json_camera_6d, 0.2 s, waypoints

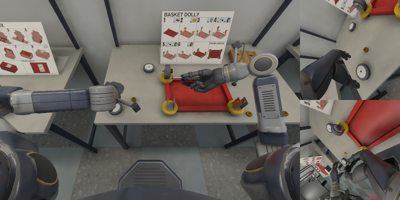R 138 -88 500, -100 0 0, 0 29 96, 18, tips 15 28 124, 25 61 126, 6 61 125, -10 43 56, -22 42 50. L -161 -1 588, -33 45 83, -23 82 -53, 91, tips 15 6 124, 24 -100 126, 6 -100 126, -10 -40 66, -21 -39 60. Base. Head 0 57. Camera 598, 0 -54 -84
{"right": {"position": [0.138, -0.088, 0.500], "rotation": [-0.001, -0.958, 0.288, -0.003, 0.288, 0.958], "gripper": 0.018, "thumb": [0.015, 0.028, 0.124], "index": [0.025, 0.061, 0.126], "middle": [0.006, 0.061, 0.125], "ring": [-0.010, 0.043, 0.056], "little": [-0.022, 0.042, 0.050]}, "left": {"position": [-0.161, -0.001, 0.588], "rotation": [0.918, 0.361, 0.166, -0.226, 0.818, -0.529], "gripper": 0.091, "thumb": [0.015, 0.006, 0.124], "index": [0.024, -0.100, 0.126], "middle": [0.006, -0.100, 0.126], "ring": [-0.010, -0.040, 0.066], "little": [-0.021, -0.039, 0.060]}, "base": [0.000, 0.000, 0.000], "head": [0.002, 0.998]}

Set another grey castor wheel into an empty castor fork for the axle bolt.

{"right": {"position": [0.138, -0.088, 0.500], "rotation": [-0.001, -0.957, 0.289, -0.003, 0.289, 0.957], "gripper": 0.003, "thumb": [0.018, 0.049, 0.118], "index": [0.022, 0.048, 0.121], "middle": [0.006, 0.053, 0.122], "ring": [-0.011, 0.043, 0.056], "little": [-0.021, 0.041, 0.051]}, "left": {"position": [-0.174, 0.009, 0.606], "rotation": [0.870, 0.429, 0.245, -0.252, 0.812, -0.527], "gripper": 0.090, "thumb": [0.015, 0.005, 0.124], "index": [0.024, -0.100, 0.126], "middle": [0.006, -0.100, 0.126], "ring": [-0.010, -0.040, 0.066], "little": [-0.021, -0.039, 0.060]}, "base": [0.000, 0.000, 0.000], "head": [0.002, 0.997]}
